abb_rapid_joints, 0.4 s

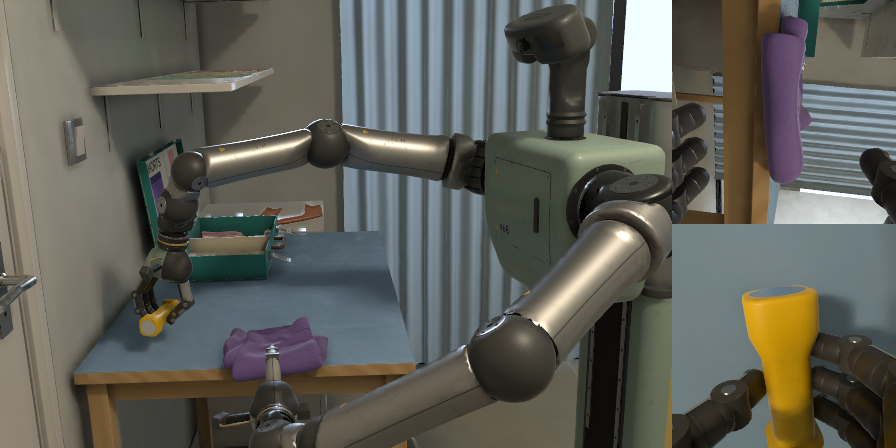R joints 104 15 -124 41 -71 21 147, 760 -292 847, 21 -11 -97, 86 -46 23, 23, tips 0 -19 143, 23 23 146, 0 22 146, -23 23 146. L joints 72 33 -110 70 15 58 -108, 585 -12 800, -14 -99 -9, -3 -9 100, 98, tips 0 59 145, 23 -57 147, 0 -57 147, -23 -57 146. Torso joints 587. Base. Camera 742 1084 1352, -24 -94 -24, -97 25 -3
T_ROB_R: MoveAbsJ [104.1,15.4,-124.4,41.3,-70.8,20.8,147.0], vmax, fine, tool0;
T_ROB_R: g_MoveTo 23.4;
T_ROB_R: Set_thumb [0.0,-18.7,143.2];
T_ROB_R: Set_index [23.0,22.6,145.6];
T_ROB_R: Set_middle [0.0,22.4,145.7];
T_ROB_R: Set_ring [-23.0,23.0,145.7];
T_ROB_L: MoveAbsJ [72.3,32.8,-109.7,70.2,15.3,57.9,-108.2], vmax, fine, tool0;
T_ROB_L: g_MoveTo 98.0;
T_ROB_L: Set_thumb [0.0,58.7,144.8];
T_ROB_L: Set_index [23.0,-56.6,147.0];
T_ROB_L: Set_middle [0.0,-57.0,146.5];
T_ROB_L: Set_ring [-23.0,-56.9,146.5];
Set_torso [587.4];
Set_base [0.0,0.0,0.0];

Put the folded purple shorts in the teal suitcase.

T_ROB_R: MoveAbsJ [106.5,18.2,-124.1,45.8,-71.2,21.0,142.6], vmax, fine, tool0;
T_ROB_R: g_MoveTo 8.8;
T_ROB_R: Set_thumb [0.0,-4.8,137.6];
T_ROB_R: Set_index [23.0,14.9,143.6];
T_ROB_R: Set_middle [0.0,14.6,143.7];
T_ROB_R: Set_ring [-23.0,15.2,143.8];
T_ROB_L: MoveAbsJ [72.3,32.4,-109.8,70.3,15.2,57.4,-108.3], vmax, fine, tool0;
T_ROB_L: g_MoveTo 97.7;
T_ROB_L: Set_thumb [0.0,58.1,144.4];
T_ROB_L: Set_index [23.0,-56.3,146.9];
T_ROB_L: Set_middle [0.0,-56.4,146.2];
T_ROB_L: Set_ring [-23.0,-56.3,146.2];
Set_base [-0.2,-0.1,0.0];
